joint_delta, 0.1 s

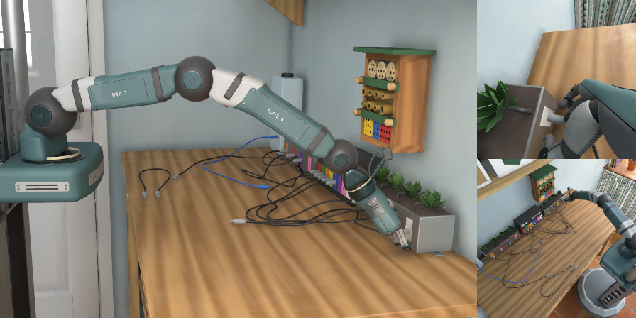R joints 11 70 53 21 101, 855 -118 37, 66 48 -58, 9 -81 -57, 33, tips 15 14 109, 15 81 109, 6 43 74. Torso joints 649. Base. Camera 371 -1303 479, 9 97 -22, 100 -8 2

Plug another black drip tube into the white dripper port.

R500503496500501501t500500500i500499500m500501503 B500500500
